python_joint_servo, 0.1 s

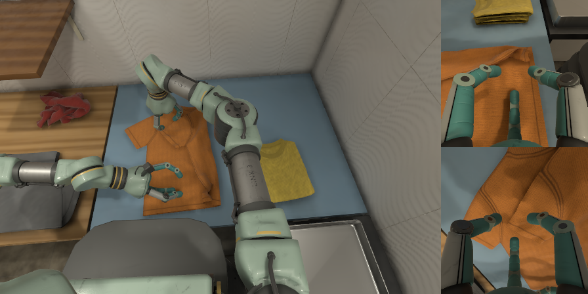R joints 84 1 -86 55 -130 99 -16, 620 37 65, 10 8 -99, -76 -64 -13, 47, tips 0 -32 146, 28 15 147, -28 16 147. L joints 74 44 -101 130 -128 30 -60, 358 -18 70, 5 -82 -57, -85 -34 40, 50, tips 0 33 146, 28 -16 147, -28 -16 147. Torso joints 303. Base. Camera 93 -147 729, 52 -1 -86, -3 -100 0
right.servo_j([1.462, 0.012, -1.505, 0.962, -2.268, 1.723, -0.276])
right.gripper.move(0.047)
right.move_thumb(0.000, -0.032, 0.146)
right.move_index(0.028, 0.015, 0.147)
right.move_middle(-0.028, 0.016, 0.147)
left.servo_j([1.289, 0.761, -1.768, 2.275, -2.242, 0.526, -1.049])
left.gripper.move(0.050)
left.move_thumb(0.000, 0.033, 0.146)
left.move_index(0.028, -0.016, 0.147)
left.move_middle(-0.028, -0.016, 0.147)
torso.move(0.303)
base.move(0.000, 0.000, 0.000)

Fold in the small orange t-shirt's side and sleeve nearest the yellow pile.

right.gripper.move(0.048)
right.move_index(0.028, 0.016, 0.147)
left.servo_j([1.302, 0.761, -1.780, 2.270, -2.217, 0.515, -1.066])
left.move_index(0.029, -0.016, 0.147)
left.move_middle(-0.028, -0.016, 0.146)
